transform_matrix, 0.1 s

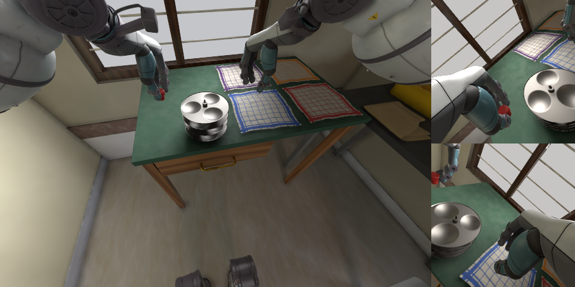R 621 -234 980, 0 -1 -100, 96 26 0, 32, tips 21 32 154, 34 85 154, 9 84 154. L 646 54 983, 0 0 -100, -97 26 0, 16, tips 21 -37 153, 33 -74 154, 8 -74 154. Base. Head -14 54. Camera 246 -18 1227, 57 -14 -81, -24 -97 0
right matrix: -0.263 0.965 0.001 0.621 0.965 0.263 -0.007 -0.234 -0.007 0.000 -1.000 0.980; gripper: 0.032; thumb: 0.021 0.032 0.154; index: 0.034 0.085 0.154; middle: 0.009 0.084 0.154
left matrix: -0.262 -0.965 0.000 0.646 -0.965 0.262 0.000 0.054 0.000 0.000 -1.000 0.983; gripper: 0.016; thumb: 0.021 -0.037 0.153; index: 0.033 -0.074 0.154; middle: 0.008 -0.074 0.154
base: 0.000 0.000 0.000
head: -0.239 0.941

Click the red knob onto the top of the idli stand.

right matrix: -0.263 0.965 0.000 0.622 0.965 0.263 -0.004 -0.262 -0.004 -0.001 -1.000 0.979
left matrix: -0.263 -0.965 0.001 0.641 -0.965 0.263 -0.001 0.023 0.001 -0.001 -1.000 0.983; gripper: 0.002; thumb: 0.022 -0.056 0.147; index: 0.032 -0.064 0.151; middle: 0.008 -0.065 0.150
